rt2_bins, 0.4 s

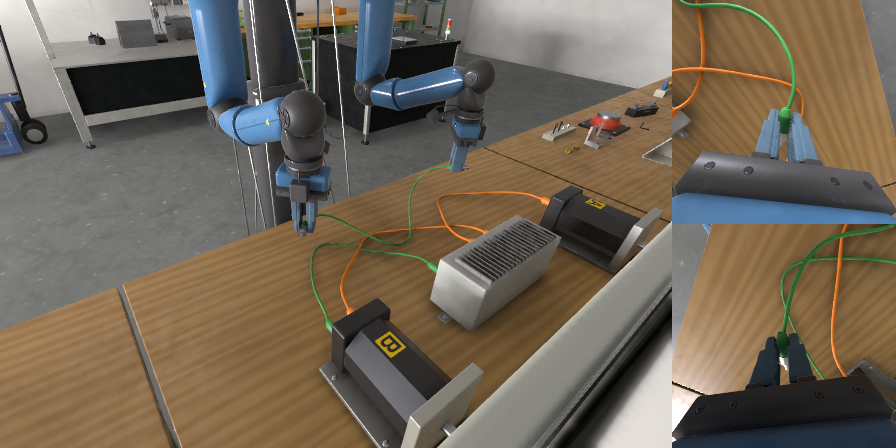R 366 -209 123, -1 -1 -100, 72 70 -1, 16. L 369 262 123, 0 -1 -100, -74 67 0, 16. Base. Camera 867 -515 546, -64 49 -59, 60 80 2

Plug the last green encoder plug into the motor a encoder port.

0 164 220 131 128 129 201 254 163 181 131 128 129 49 255 128 128 128
